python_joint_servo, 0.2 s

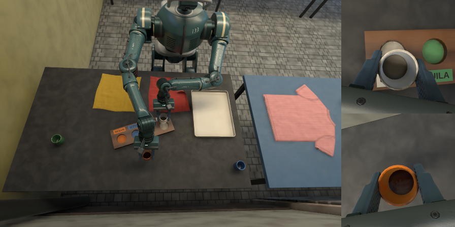R joints 90 13 -89 35 -103 64 -155, 745 -191 912, 49 -1 -87, -1 -100 1, 46. L joints 71 -7 -71 75 36 -97 74, 531 -105 883, 50 2 -87, 6 -100 1, 47. Torso joints 312. Base. Camera 908 -151 1796, -41 9 -91, 3 100 8
right.servo_j([1.576, 0.230, -1.552, 0.606, -1.800, 1.114, -2.705])
right.gripper.move(0.046)
left.servo_j([1.245, -0.130, -1.242, 1.313, 0.637, -1.698, 1.290])
left.gripper.move(0.047)
torso.move(0.312)
base.move(0.000, 0.000, 0.000)

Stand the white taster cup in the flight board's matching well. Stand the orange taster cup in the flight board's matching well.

right.servo_j([1.576, 0.232, -1.552, 0.608, -1.800, 1.114, -2.704])
right.gripper.move(0.044)
left.servo_j([1.242, -0.128, -1.241, 1.238, 0.628, -1.633, 1.243])
left.gripper.move(0.045)
